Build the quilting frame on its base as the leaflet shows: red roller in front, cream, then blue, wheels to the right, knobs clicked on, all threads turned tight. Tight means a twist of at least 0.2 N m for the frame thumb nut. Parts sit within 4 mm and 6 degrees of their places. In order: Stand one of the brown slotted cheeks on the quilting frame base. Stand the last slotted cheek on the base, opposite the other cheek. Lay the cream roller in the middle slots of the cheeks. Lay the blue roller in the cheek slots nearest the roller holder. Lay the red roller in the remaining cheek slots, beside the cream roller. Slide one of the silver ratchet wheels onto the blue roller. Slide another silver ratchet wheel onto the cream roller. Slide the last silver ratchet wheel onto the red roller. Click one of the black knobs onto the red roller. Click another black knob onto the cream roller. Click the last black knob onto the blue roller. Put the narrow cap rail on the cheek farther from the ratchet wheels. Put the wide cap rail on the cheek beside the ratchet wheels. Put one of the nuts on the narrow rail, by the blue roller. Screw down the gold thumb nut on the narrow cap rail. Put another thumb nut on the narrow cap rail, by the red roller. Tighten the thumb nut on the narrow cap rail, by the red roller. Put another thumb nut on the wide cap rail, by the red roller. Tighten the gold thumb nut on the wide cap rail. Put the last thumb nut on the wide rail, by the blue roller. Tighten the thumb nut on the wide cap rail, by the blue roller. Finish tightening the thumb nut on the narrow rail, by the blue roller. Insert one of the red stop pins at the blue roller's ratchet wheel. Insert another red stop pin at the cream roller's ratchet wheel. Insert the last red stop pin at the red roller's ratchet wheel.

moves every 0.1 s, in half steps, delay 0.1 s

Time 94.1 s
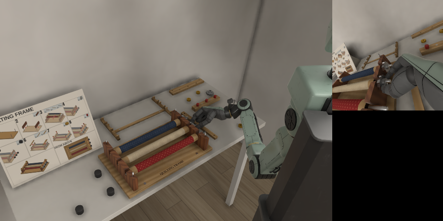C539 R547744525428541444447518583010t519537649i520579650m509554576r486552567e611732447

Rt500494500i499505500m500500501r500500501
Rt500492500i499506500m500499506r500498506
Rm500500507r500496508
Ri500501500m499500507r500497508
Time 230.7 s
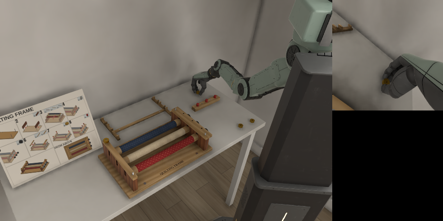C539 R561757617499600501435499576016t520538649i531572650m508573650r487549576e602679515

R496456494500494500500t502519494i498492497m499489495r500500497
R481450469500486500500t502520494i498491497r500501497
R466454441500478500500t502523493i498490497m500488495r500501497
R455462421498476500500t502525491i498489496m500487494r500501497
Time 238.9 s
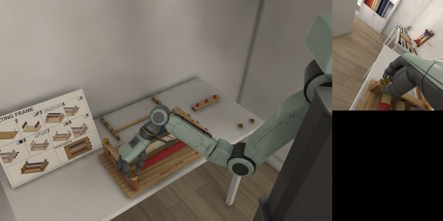C539 R476729437498600500414498449019t519536649i531573650m507575650r487552567e577697426

Rt500500499i500501500m500501500
Rt500498500i500503500m500503500
Rt500494500i500508500m500507500r500498504
Ri500507500m500505500r500497507
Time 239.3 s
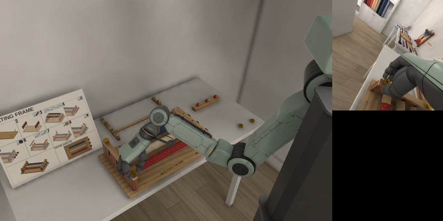C539 R476730437498600500414498449022t519534649i531575650m508577650r487552567e577697426

Rt500498500r500497509
Rr500499507
Rm501500500r500500506
R498498504
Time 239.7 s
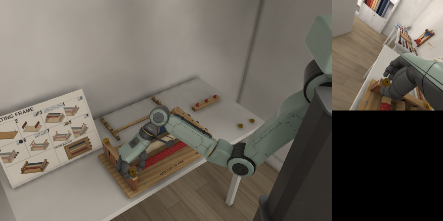C539 R476730437498600500414498449031t519531649i531581650m508581650r487549577e577697426

R487498526498500502500r500500502
R475500543496500502500
R476500509
R487500462
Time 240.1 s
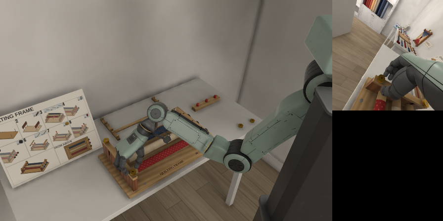C539 R472730442497600498414496449030t519531649i531581650m508581650r487549579e574695429

R514498439
R540496443500500502500
R553500470t507507499
R546500510t504506499
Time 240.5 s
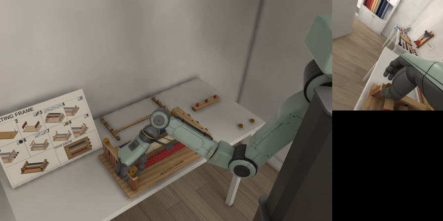C539 R477729431496600498414496449033t518529649i531581650m509581650r487549579e578697425

R518502547t501502500
R486502565
R460502557t499499500m498493498
R449502534m498489497
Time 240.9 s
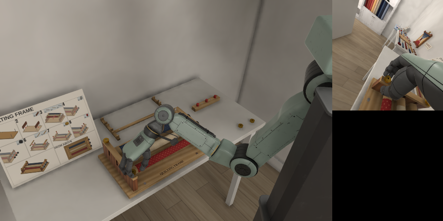C539 R478729440496600497414495448035t520532649i533587651m509586651r487549579e580698426

R460500493i498493499m499497499
R482498455
R514498437i500499500m500501500
R540498443
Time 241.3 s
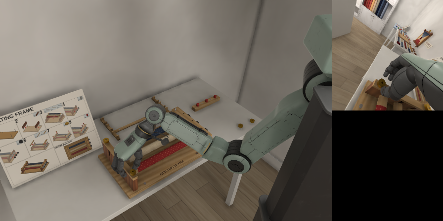C539 R472729437497600498414496449032t515528649i531580650m508580650r487549579e574695428

R551500470t507507500i500501500
R544500510t504506500
R518502547t501502500
R488502564
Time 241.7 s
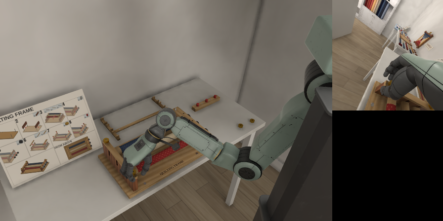C539 R481729434496600498414495449030t520532649i531581650m508583650r487549579e583699424

R462504559t499499500
R449502534m500490498
R460500493i498493499
R480498455m501500500
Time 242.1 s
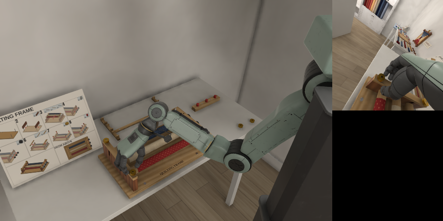C539 R473730442497600497414496449030t519532649i531582650m508580650r487549579e575695429

R514498437i500499500m500501500
R540498443
R551500472t508507499
R544500512
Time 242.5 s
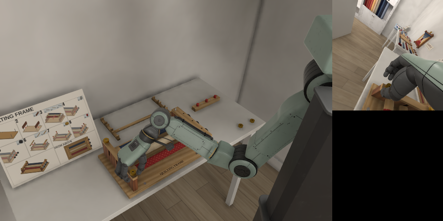C539 R477729431496600498414496449032t518529649i531580650m508580650r487549579e578698425

R518502547t501501500
R488502564
R462504557
R449502534m499489498
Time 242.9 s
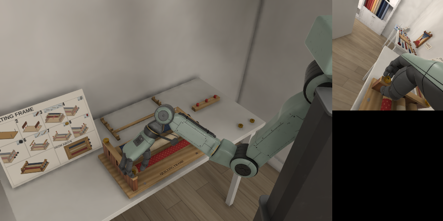C539 R477729441496600497414495448034t520532649i532587651m508583650r487549579e578697428

R460500495i498493499m500497499
R480498455
R512498438i500499500m500501500
R540498443i500501500
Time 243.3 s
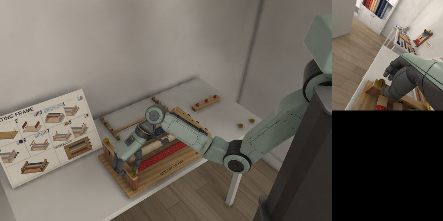C539 R472729437497600498414496449033t515528649i531580650m508580649r487549579e574695428

R553500472t507507499
R544502512t503506499
R518502547t500501500
R486502565
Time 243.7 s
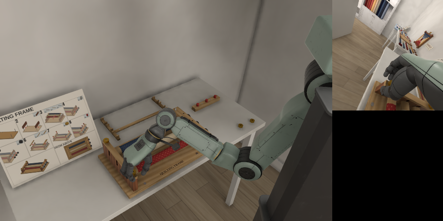C539 R481729434496600498414495449031t520532648i531581650m509583650r487549579e583699424

R460502557
R451502538m499489498
R467500521i498493499m500497499
Rm500499500
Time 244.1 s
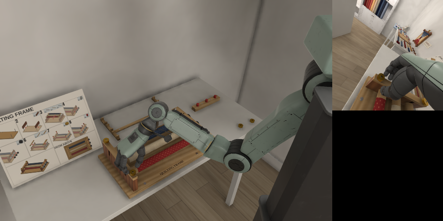C539 R473730443497600497414496449030t519532649i531582650m508580650r487549579e575695429

R498498498i500499500m500501500
hold
R500500494m500501500
R493500474
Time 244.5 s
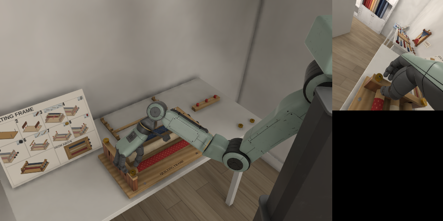C539 R472729443496600498414496449029t519532649i530580650m508580650r487549579e573695430

R492500450
R514500439
R540500445
R553500472t508507499
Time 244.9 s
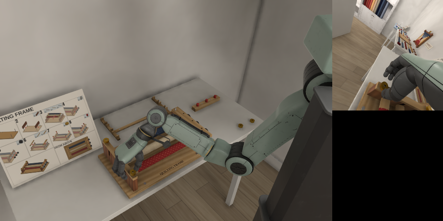C539 R475730432496600498414496449034t516527649i531580650m508580650r487549579e578698424

R546500510t505506499
R518502547t501501500
R486502565
R460502559
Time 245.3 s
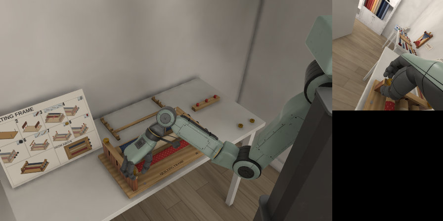C539 R479729438496600497415495448035t520532649i531582650m509589652r487549579e580698426

R449502534m499489498
R462502493i498493499m500497499
R482498455
R512498438i500499500m500501500
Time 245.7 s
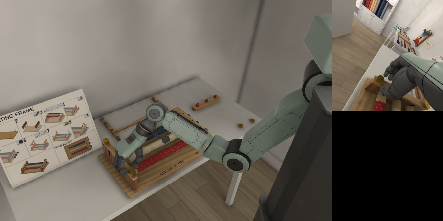C539 R472730440497600497414496449029t520531649i530580650m508579649r487549579e574695429

R540498443i500501500
R551500472t506507499
R544500512t503505499
R518502547t501501500m500501500
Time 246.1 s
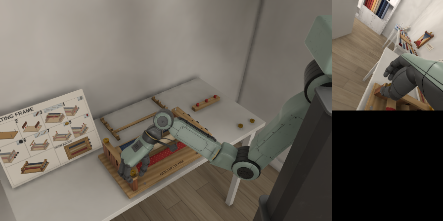C539 R480729432496600498414496449030t519531649i530581650m508580649r487549579e581699424

R488502564
R460502559t499500500m499493499
R449502534m499489498
R460502493i499493499m499496499
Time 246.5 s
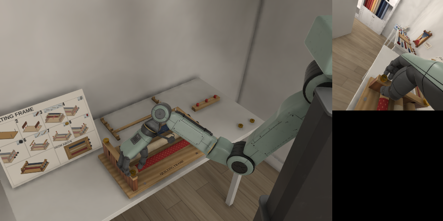C539 R475729442496600497414495449032t520532649i531585651m508582650r487549579e577697428

R480498455m499500500
R512496438i500499500m500501500
R540498443
R553500472t508507500
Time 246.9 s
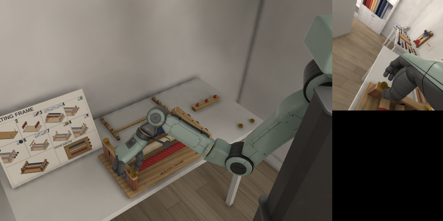C539 R475729432496600498414496449034t516527649i531580650m508580650r487549579e578698425

R546500512
R518502547t501501500
R486502565
R460504557
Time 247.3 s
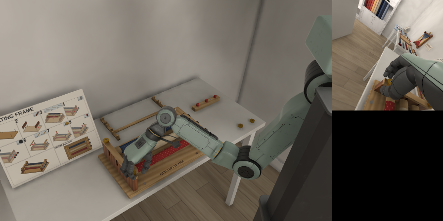C539 R479729438496600497415495448035t520532649i531582650m509589652r487549579e580698426

R449504534m499489497
R460502495m500497499
R481498457
R514498437m500501501
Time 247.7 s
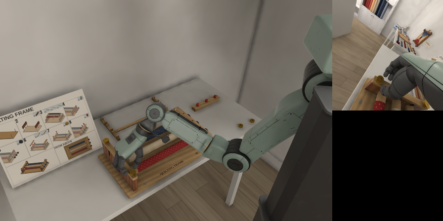C539 R471730440497600497414496449029t520532649i531580650m508579649r487549579e574695429

R540498441
R551500470t507506500
R544500512t504505500
R518502549t501501500
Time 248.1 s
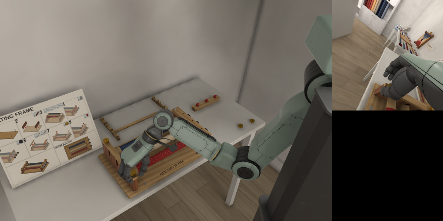C539 R480729432496600498414496449030t520531649i531580650m508580650r487549579e581699424

R488502564
R462502557t499500500m499493498
R449502538t499500500m499489497
R465502523m500497499
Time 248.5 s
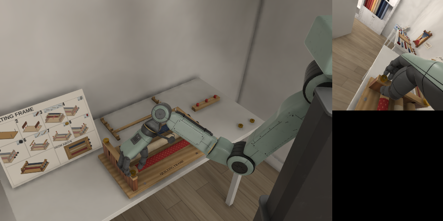C539 R475729442496600497414495449032t520532649i532585651m508581650r487549579e578697428

hold
R500498498m500501500
hold
Rm500501500
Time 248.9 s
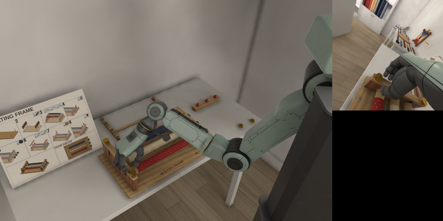C539 R473730444496600497414496449029t520532649i531580650m508580650r487549579e574695430

hold
hold
R498500500
hold
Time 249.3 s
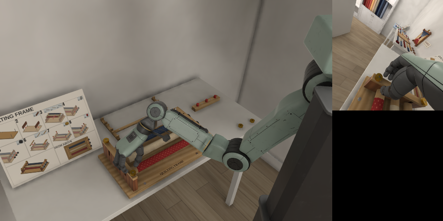C539 R472730444496600498414496449030t520532649i531580650m508581650r487549579e574695430

hold
hold
R495500474
R492500446
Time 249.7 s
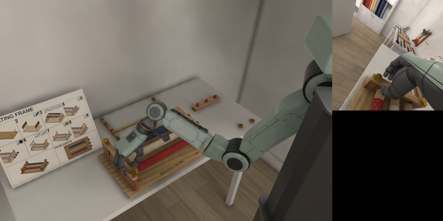C539 R472730443496600498414496449030t520532649i531580650m508581650r487549579e573695430

R514500437
R540498445
R553500472t508507499
R546500510t505507499
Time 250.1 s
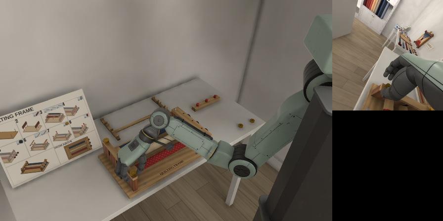C539 R477730432496600498414496449032t518529649i531580650m508581650r487549579e578697425

R518502547t501502500
R486502565t500499500
R460504557t499499500
R449504534m498489498
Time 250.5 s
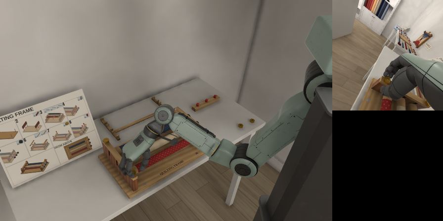C539 R476730440496600497415495448034t520532649i532586651m509583650r487549579e577697428

R460500495m499497499
R483498457
R514496437m500501500
R540498443
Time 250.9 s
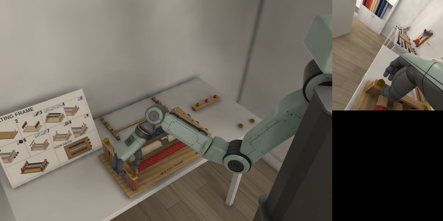C539 R472730437497600498414496449033t515528649i531580650m508580649r487549579e574695428

R551500472t508507500
R544500510t505506500
R518502547t501502500
R488502564t500499500
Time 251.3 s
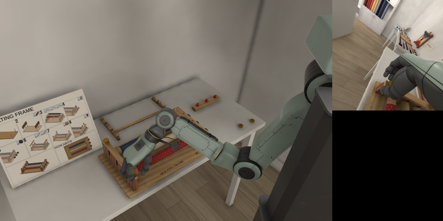C539 R481729435496600497414495449032t520533649i531580650m509587651r487549579e582699425

R460502559t499499500
R451502536m499489498
R478500501m500496499
R513502466m500499500
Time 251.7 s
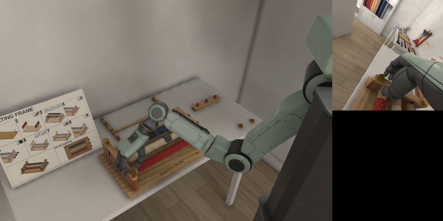C539 R473730443497600497414496449030t519531649i531581650m508580650r487549579e575695429

R519500463m500501500
hold
R500500498
hold
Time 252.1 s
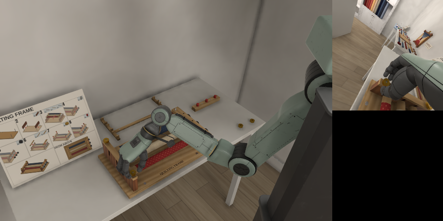C539 R476730437496600498414496449030t519531649i531580650m508580650r487549579e578697426

hold
hold
R504496498
R504498498
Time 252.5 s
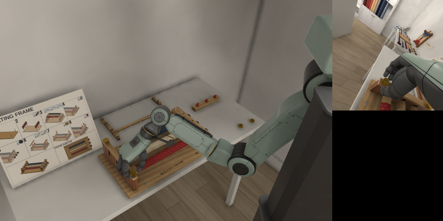C539 R476730437496600498414496449030t519531649i531580650m508580650r487549579e578697426

hold
hold
hold
R500498498
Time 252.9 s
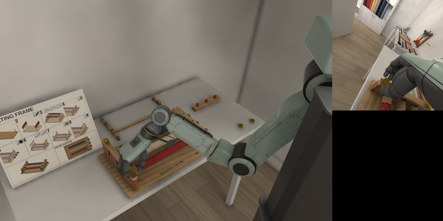C539 R476730437496600498414496449030t519531649i531580650m508580650r487549579e578697426

hold
hold
R500500502
hold
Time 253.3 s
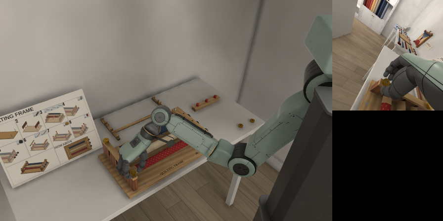C539 R476730437496600498414496449030t519531649i531580650m508580650r487549579e578697426

hold
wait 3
R498500502
hold
hold
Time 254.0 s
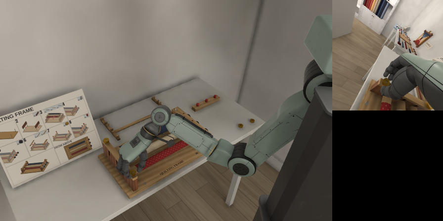C539 R476730437496600498414496449030t519531649i531580650m508580650r487549579e578697426

hold
Rt500504500i500496500m500497500
Rt500505500i500495500m500495500
Rt500505500i500495500
Rt500505500i500494500m500495500
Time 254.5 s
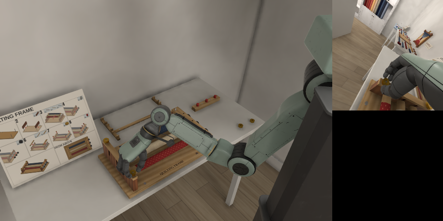C539 R476730437496600498414496449022t520535649i531577650m508577650r487549579e578697426

Rt500505500i500499500m500495500
Rt500499500m500495500
Rt501514495i499492497m500494497r500500499
Rt503528490i498484495m500488494r500500496
Rt503531488i498483494m499487493
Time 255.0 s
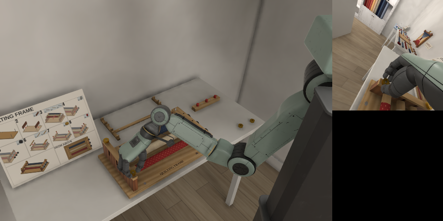C539 R476730437496600498414496449018t520537649i531575650m508574650r487549579e578697426

R502500500t503527490i498485495m499488494r500500496
R502500500500508500500i497486495r500500497
R500500500500522500500t505530488i496484494m500486493r500500497
R500498500500532500500t506533486i496482493m500484492r500501497
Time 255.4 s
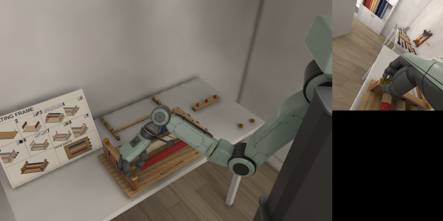C539 R476730437496600498412496453015t518539648i532573650m507573649r487549574e580698425

R500498500500536500500t507537484i496480493m499482492r500501497
R500500500500536500500t508537484m499482491r500501497
R500500500502536500500t510537484i497481493r500501497
R500500502502536500500i497482493m499481491
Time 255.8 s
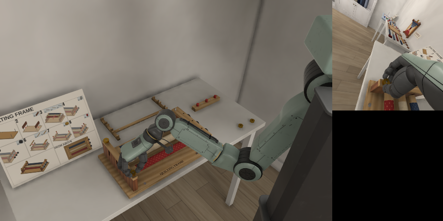C539 R476730437496600498403496474015t515539648i531572650m508575650r487550570e583699422

R500500502500536502500
R500500504500536502500t513537483i496484493m498479490r500501499
R500498502502536500500
R500498502502536500500
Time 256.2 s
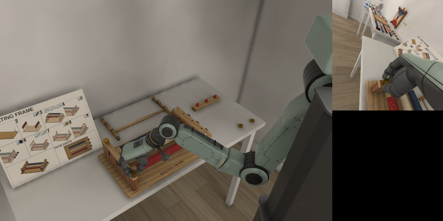C539 R476730437495600500400495505012t516541647i532571650m508574649r487551568e588701418

R498498502500536500500
R500498502500536500500
R500498502502536500500t514536484i495483493
R500498502502536500500
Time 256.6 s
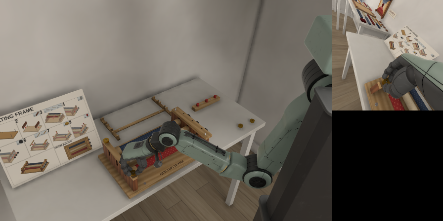C539 R476730437495600501405495531012t515541647i532571649m508574649r487551568e589701416

R500498502500538500500
R500498504500538498500
R500498504500536498500
R502498504500538500500t516536484
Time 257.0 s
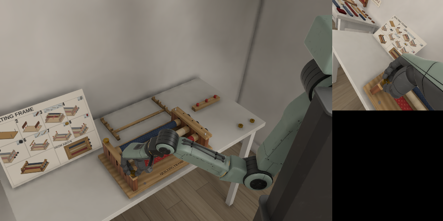C539 R476730436496600502417496555012t515541647i531571649m508574649r487551568e587701414

R502500504502538500500
R502500504502538498500
R502498504500538498500
R502500504500530498500t518536484
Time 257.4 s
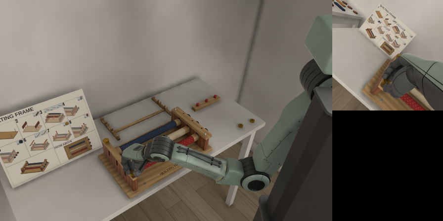C539 R476730436496600503435495576013t515541647i531571649m509574650r487551568e583700412

hold
R504498506
R504498506500504500500t519537483m498479489
hold
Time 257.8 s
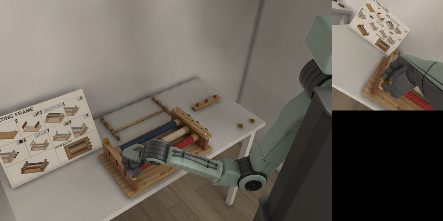C539 R476730436497600504441495581013t515541647i531570649m509575650r487551568e581699412

hold
R504500506500504498500t511519494i498491497m500489496
Rt499500500i500499500m501500500
Rt499499500i500501500m501501500
